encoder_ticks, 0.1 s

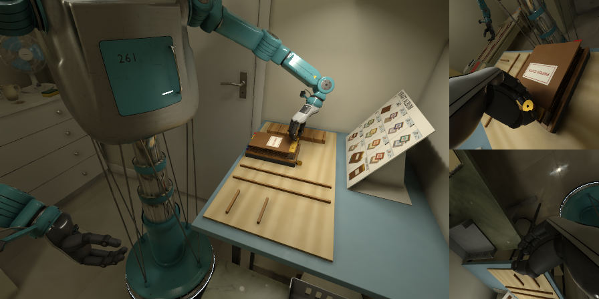R joints 49 66 -112 102 -90 -16 -31, 369 -242 116, 70 72 -2, -4 1 -100, 24, tips 15 27 124, 21 67 125, 5 66 125. L joints 36 62 -60 42 -59 80 50, 319 520 91, -1 0 -100, 4 100 0, 20, tips 15 -28 124, 23 -63 125, 6 -64 126. Torso joints 478. Base. Camera 741 -268 540, -64 57 -52, 67 74 -1
2608,2800,777,3210,1020,1869,1692,24,15,27,124,21,67,125,5,66,125,2461,2748,1370,2530,1381,2960,2620,20,15,-28,124,23,-63,125,6,-64,126,478,0,0,2048

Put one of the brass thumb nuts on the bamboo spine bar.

2608,2800,777,3210,1020,1869,1692,25,15,27,124,21,67,125,5,66,125,2321,2846,1422,2692,1523,2752,2804,24,16,-26,124,23,-66,125,6,-65,126,479,0,0,2048
